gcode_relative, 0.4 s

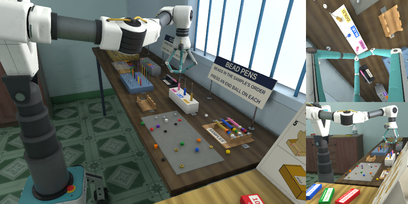R 686 85 118, 0 0 -100, -62 79 0, 9, tips 0 -12 166, 9 5 167, -10 5 167. Base. Camera 332 -883 506, 19 87 -46, 98 -22 0

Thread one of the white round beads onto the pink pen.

G91 G1 X-1.1 Y-0.3 Z-37.6 A0.0 B0.0 C0.0 S0.0
